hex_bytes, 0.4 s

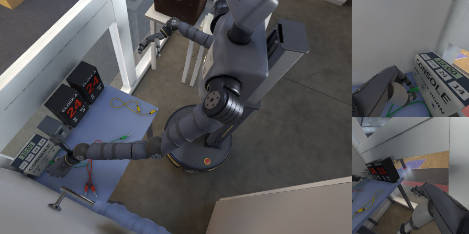R -70 961 845, -17 58 -80, -98 0 20, 96, tips 15 -12 123, 21 106 124, 4 106 125, -13 107 122, -28 104 102. L -484 1005 196, -58 75 31, 48 0 88, 3, tips 16 -33 125, 16 -58 126, 7 -45 63, -10 -43 56, -22 -42 51. Base. Camera 1052, 8 91 41, 100 -9 0

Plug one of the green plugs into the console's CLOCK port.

800800800800800800000800800800800800800800800800800800800800800800800800800800800800E6D7F282C8017F47C080080181384180981D83B7FF815831800800800
